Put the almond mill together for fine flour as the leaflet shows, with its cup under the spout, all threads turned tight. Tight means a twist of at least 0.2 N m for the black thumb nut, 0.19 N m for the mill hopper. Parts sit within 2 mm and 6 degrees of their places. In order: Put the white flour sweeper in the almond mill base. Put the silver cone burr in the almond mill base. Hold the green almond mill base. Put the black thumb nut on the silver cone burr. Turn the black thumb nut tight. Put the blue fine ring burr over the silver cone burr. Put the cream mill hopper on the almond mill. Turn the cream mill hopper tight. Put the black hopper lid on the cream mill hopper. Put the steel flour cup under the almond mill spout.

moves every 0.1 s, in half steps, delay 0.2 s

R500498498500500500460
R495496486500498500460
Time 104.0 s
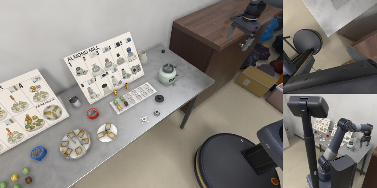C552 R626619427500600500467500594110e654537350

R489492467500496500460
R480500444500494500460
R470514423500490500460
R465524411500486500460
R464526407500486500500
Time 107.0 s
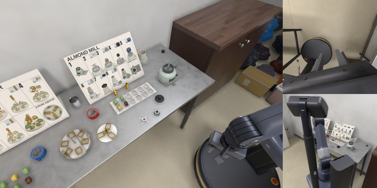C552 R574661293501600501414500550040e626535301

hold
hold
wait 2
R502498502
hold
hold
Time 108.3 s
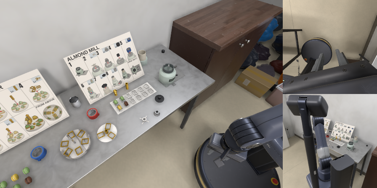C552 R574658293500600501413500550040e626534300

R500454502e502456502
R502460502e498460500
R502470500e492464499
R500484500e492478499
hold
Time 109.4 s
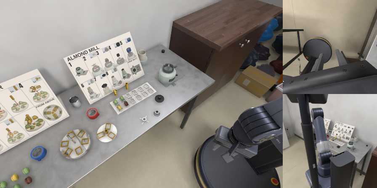C552 R574645292500600501413500550040e625519300

B525503473
B536504462
B545504453
B553504444
B557505439
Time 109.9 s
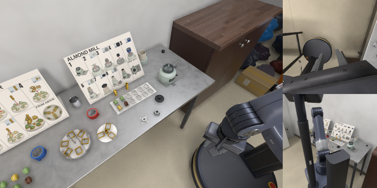C552 R564645296500600500417500556040e616519300

B563505433
B566505430
B567505428
B566505429
B563505433
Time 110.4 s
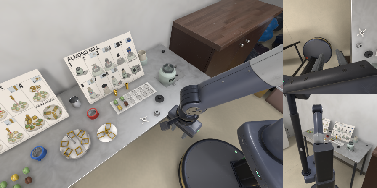C552 R533645313500600501433500574040e585519305

B558505439
B551504446
B544504454
B534504464
B523503475
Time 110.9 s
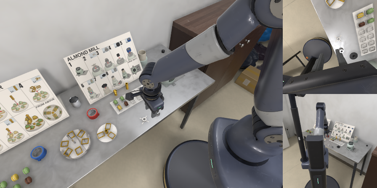C552 R507645338501600500452500588040e555519317

B512501486
hold
hold
hold
hold
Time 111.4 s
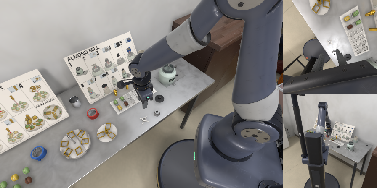C552 R500645348500600500460500592040e546519323

hold
hold
R504530500
R506564501
R506586501
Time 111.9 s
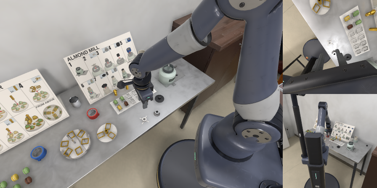C552 R500645347500600500460500592040e546519323

R504590502
R504576502498500502500
R504556500
R502528500
R502508500
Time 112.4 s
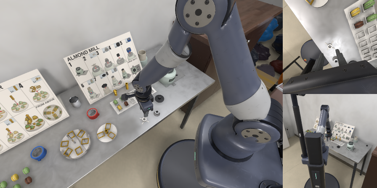C552 R501667348500600499460501592040e533530331

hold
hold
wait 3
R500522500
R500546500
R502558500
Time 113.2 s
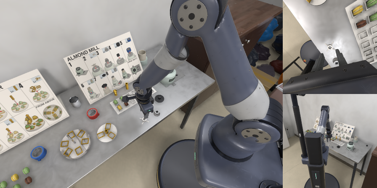C552 R502669348500600500460500592040e531533332

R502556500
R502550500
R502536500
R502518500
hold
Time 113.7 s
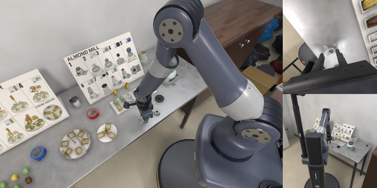C552 R502684348500600499460501592040e522543337

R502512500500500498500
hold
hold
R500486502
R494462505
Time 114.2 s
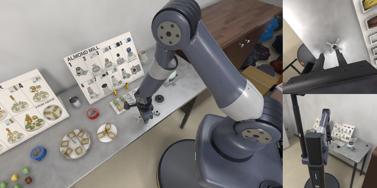C552 R501684348499600501460499592039e521544337

R477454510
R465466516
R473496513
R487520507
R496520502
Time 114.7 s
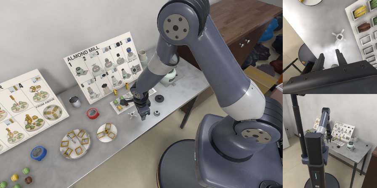C552 R497677350500600500460500592040e525540335

hold
hold
R492480505
R481466512
R464474522
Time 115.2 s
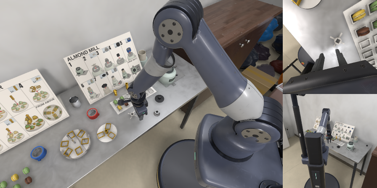C552 R495680351500600500460500592040e522543336

R455494527
R464518522
R483532510
R496524502
hold
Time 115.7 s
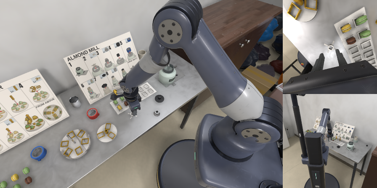C552 R486677356500600500460500592040e522544337

hold
hold
R498512500
R496524500
R496526498
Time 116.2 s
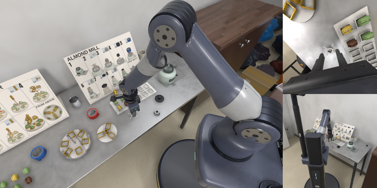C552 R485681356500600500460500592040e520546338

R500520498
R502510500
hold
hold
hold
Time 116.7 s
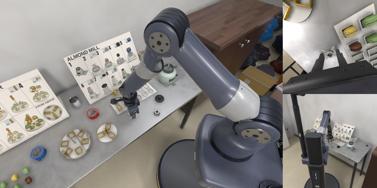C552 R485686356500600500460500592040e517551339

R502498500500500500477
hold
hold
hold
hold
hold
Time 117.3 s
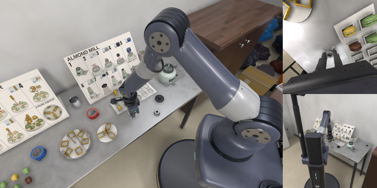C552 R485686356500600500460500592023e517551339

R502500500500500500493
hold
hold
R502500500500500500504
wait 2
R504470502500502500500
R509440509500506500500
R523424526500510500500
R535424545500514500500
R546430558500516500500
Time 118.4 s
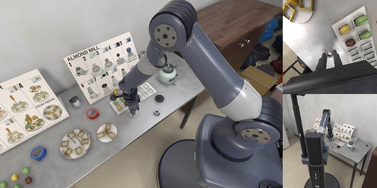C552 R486678358500600500463500593023e520546338

R553440565500514500500
R555448569500514500500
R558452572500516498500
R558456574500516498500
R558460576502514500500
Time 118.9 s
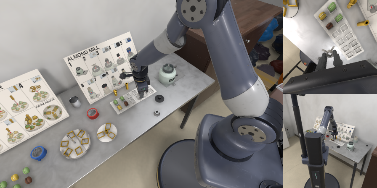C552 R499661375499600499476500597023e536534342

R560464576502514500500
R562466578500516500500
R560468576500516500500
R560470576502514498500
R562474578502514498500
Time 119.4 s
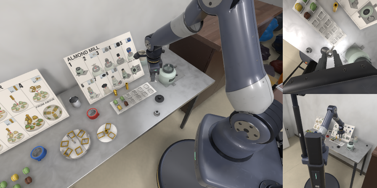C552 R515651396499600499490501600023e549530349

R562478578500516500500
R563482580500516500500
R563486580500516500500
R558498572502514500500
R549510561502512500500
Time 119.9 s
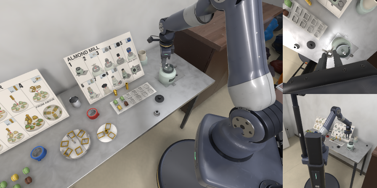C552 R532644417500600499505501600023e559531357

R532526539500508498500
R514534519500506500500
R505524506
R502506500502500500500
hold
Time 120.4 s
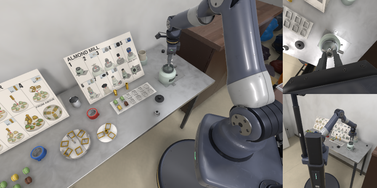C552 R541650429500600499513501599023e563538366

hold
hold
hold
R500498498
R500498496
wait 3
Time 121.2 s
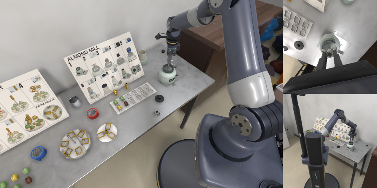C552 R541650429500600500513500599023e563538366

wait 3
R500500498500502500500
R502502496500504500500
R504506496
R502508496
R502510498
R500510498
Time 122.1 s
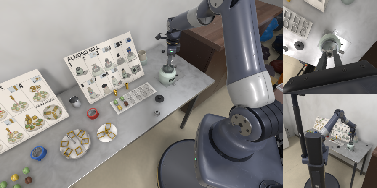C552 R541651428500600500515500599023e563538367

R500510500
R500510498
R502510498
R502510498
R500510500
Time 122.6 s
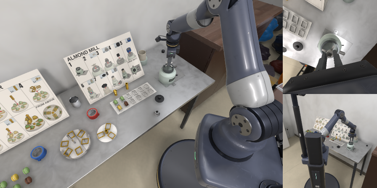C552 R541654428500600500515500599023e562540368

R500510500
R500510498
R500510498
R500510498
R500510500
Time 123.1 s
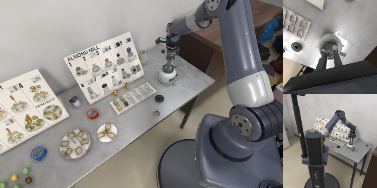C552 R541657428500600500515500599023e562541369

R502510500
R502510500
R500510498
R500510498
R500510498
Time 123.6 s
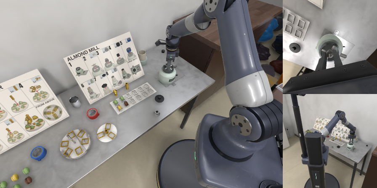C552 R541660428500600500515500599023e561543370

R502510498
R502510500
R500510500
R500510498
R500510498
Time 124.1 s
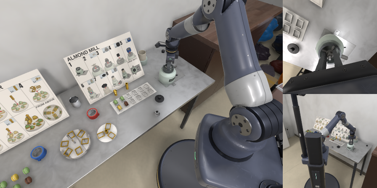C552 R541663428500600500515500599023e561545372

R500510498
R500498498
hold
hold
R502500500
